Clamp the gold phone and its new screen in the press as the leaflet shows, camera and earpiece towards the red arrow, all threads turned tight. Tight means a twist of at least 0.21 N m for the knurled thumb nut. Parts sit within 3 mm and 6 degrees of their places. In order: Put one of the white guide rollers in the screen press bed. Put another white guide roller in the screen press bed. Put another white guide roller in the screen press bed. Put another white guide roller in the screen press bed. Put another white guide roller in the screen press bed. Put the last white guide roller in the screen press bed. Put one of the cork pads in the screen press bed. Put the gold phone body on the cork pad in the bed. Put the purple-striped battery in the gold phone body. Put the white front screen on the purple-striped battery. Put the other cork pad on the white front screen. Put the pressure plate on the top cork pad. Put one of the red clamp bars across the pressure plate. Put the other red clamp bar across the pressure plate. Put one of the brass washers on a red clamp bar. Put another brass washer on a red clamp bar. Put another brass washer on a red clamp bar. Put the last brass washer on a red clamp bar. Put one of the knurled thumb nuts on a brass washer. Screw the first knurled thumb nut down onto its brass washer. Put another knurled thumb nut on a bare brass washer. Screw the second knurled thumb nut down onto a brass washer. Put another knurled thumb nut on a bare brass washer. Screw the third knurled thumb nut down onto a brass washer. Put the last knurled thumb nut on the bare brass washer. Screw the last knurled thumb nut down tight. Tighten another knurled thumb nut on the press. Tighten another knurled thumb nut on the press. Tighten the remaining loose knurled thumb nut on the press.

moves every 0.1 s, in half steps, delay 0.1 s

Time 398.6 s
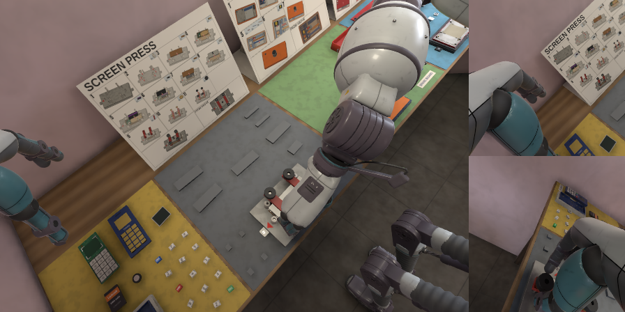C561 R523644286501600500422501437019t521530654i523585655m509555593e596577404 L421580283500600500543500410119t521514652i530370654m506370654e497554173

Rt500505500i501494500
Rt501509497i502489497m500500499
Rt502520493i503479492m500499496
Rt503529489i505471488
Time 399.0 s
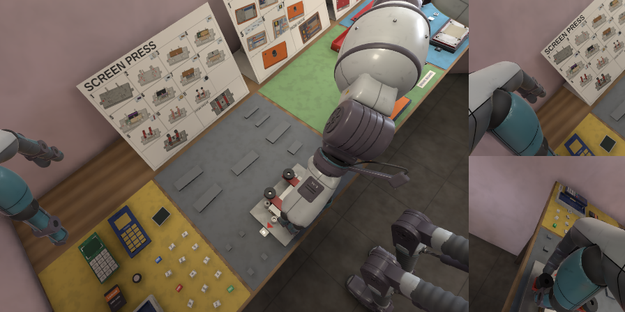C561 R523644286501600500422501437012t521536654i523580655m509555592e596577404 L421580283500600500543500410119t521514652i530370654m506370654e497554172

Rt503528490i505472489m500500496
Rt503529490i505471489m500500496
Rm500500496
Rm500500496
